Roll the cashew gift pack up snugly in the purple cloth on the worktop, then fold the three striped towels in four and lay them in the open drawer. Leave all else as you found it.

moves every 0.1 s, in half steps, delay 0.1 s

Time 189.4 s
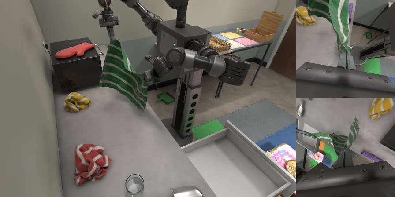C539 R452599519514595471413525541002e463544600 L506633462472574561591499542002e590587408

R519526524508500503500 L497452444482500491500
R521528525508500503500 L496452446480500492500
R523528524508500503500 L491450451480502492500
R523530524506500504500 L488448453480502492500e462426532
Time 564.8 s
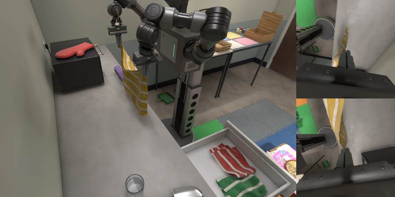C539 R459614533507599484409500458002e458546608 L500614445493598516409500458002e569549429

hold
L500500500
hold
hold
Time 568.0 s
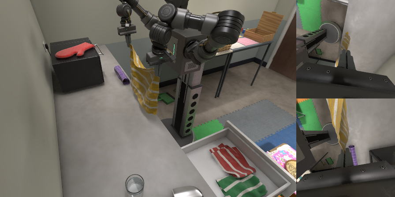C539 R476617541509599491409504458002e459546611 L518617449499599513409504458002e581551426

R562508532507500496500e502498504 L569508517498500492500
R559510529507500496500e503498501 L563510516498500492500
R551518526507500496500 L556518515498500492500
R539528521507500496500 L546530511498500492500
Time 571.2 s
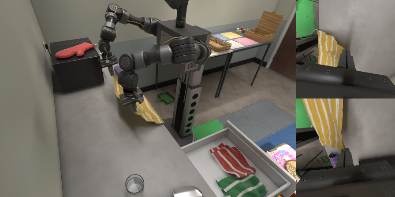C539 R440664525511599501410510458002e446575583 L485664429507599507409510459002e539574424

R441524476497500504500 L442522473497498504500
R442522473496502506500 L440520474496498506500
R441520471495502509500 L439520472495500509500e457536517
R441518471495500509500 L441518471495500509500e461536517
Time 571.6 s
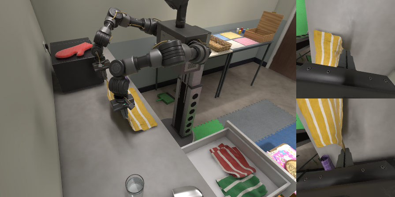C539 R429669520508600500410508458002e447580575 L473669424505600507410508458002e529579429

R447514475497500508500 L449514474497500508500
R454512480497500508500 L456512479496500506500
R466510486 L466508486
R477506489497500504500 L476506492497500504500
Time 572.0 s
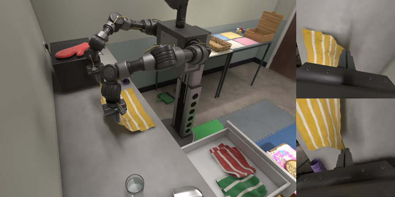C539 R418672515503600498409502458002e449586568 L462672419500600504409502458002e521586432

R488504495 L487502495
hold
R500498500
hold
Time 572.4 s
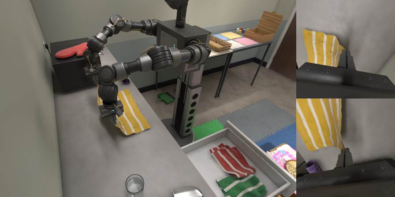C539 R415673513502600497409500458002e450588566 L459673417499600503409500458002e518587434

hold
hold
hold
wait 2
R504500504500502504500 L505500502497498504500
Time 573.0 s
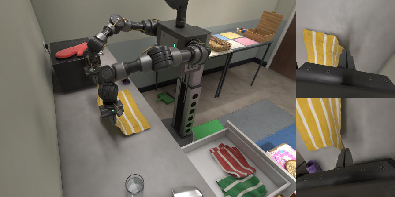C539 R415673513502600497409500458002e450588566 L459673417499600503409500458002e519587434

R508500507499502507500 L510500502496498506500
R515498513497500513500 L517498503494500510500
R520496514496500515500 L521494505491500513500
R525494519494500519500 L527494509488500517500e569492450
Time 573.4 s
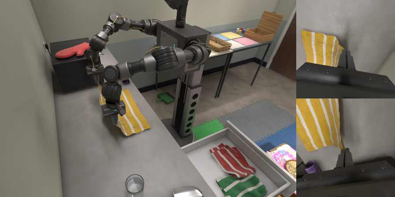C539 R416673515496600496409494458002e448586570 L461673418494600500409495458002e523586430

R529494522493500521500 L530494512487500520500
R534496523493500521500 L535498512487500520500
R539500521494500519500 L537502515491500518500
R541504520492500515500 L537506517495500516500
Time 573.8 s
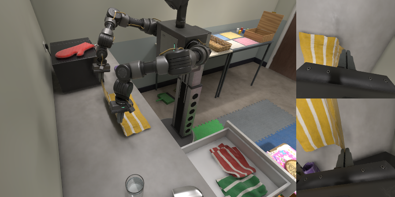C539 R421673519483598492411481459002e445581580 L466672419483598492411481459002e537585421

R541510520493500512500e496488520 L538508519495500513500
R541510520495500512500 L538510519495500512500
R539510521495500512500 L538510519495500512500
R536508518496500511500 L535508516495500512500
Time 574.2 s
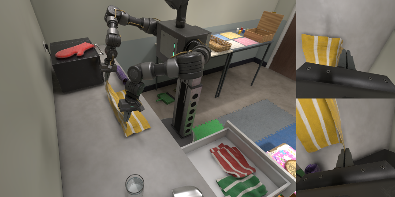C539 R431674523472595487414469460002e444578585 L475674423472595487414469460002e548586415

R531508514497500508500 L529506513495500509500
R523506511497500508500 L522506509496500506500
R517504507 L517506507
R509502505499500503500 L509504505499500503500
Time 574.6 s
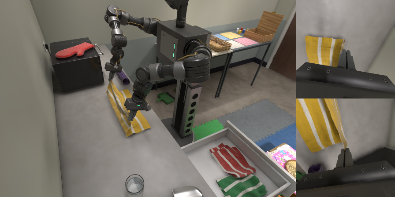C539 R436676526467593484416463461002e444578585 L481675426466593485416463461002e554588412

hold
hold
hold
hold
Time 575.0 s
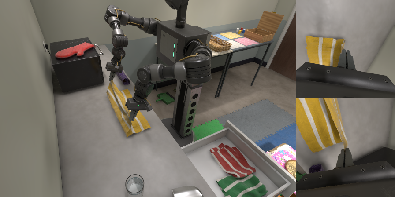C539 R437676526466593484416463461002e444578585 L481676426466593484416462461002e556588412

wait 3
R504502503499500503500 L505502502
R510506506 L510506506498500501500
R518512509499500503500 L518512509497500504500
R523514511497500504500 L521514512498500505500
